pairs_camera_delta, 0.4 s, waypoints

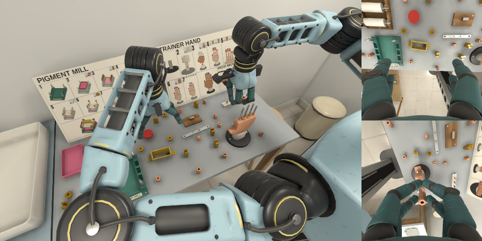R 193 -71 591, 12 59 80, -21 -77 60, 0, tips 18 -5 130, 19 8 130, -19 16 131, -19 -14 131. L -70 11 555, 3 62 78, 91 -34 23, 112, tips 19 66 131, 19 -66 131, -19 -66 131, -19 66 131. Base. Camera 676, -3 -62 -79

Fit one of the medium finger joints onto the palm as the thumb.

R: position x=-12 y=+65 z=+49 rotation rx=-0.5 ry=-6.6 rz=-8.2 grip=+1 thumb thumb_x=+0 thumb_y=+2 thumb_z=-1 index index_x=+0 index_y=-4 index_z=-1 middle middle_x=+0 middle_y=-5 middle_z=-2 ring ring_x=+0 ring_y=+5 ring_z=-2 | L: position x=+0 y=+0 z=+0 rotation rx=+0.1 ry=+0.0 rz=+0.0 | base forward=+0 left=+0 turn_left=+0.0
